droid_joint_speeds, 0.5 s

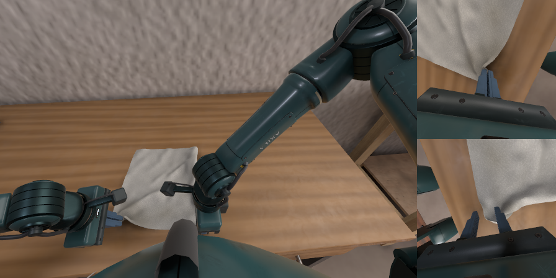R joints 107 9 -130 123 -100 44 24, 294 -16 819, 2 12 -99, 100 -2 1, 36. L joints 70 69 -98 140 -127 66 -13, 317 200 827, 24 -17 -96, -97 0 -24, 2. Torso joints 366. Base. Head -7 45. Camera 110 -10 1296, 70 -8 -70, -12 -99 0

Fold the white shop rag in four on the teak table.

[-0.02, -0.01, -0.01, -0.01, -0.03, -0.01, 0.01, 0.68, 0.00, 0.00, 0.00, 0.00, 0.00, 0.00, 0.00, 0.97, 0.000, 0.000, 0.000, 0.000, 0.00, 0.00]
